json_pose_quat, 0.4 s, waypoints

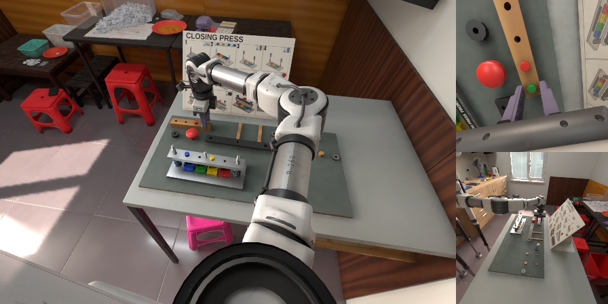R 795 276 848, 0 0 -100, 99 10 0, 27. Base. Camera 243 22 1414, 60 18 -78, 29 -96 0
{"arm": {"position": [0.795, 0.276, 0.848], "rotation": [0.003, 0.670, 0.742, 0.000], "gripper": 0.027}, "base": [0.000, 0.000, 0.000]}

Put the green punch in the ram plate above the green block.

{"arm": {"position": [0.795, 0.276, 0.846], "rotation": [0.003, 0.670, 0.742, 0.001], "gripper": 0.021}}
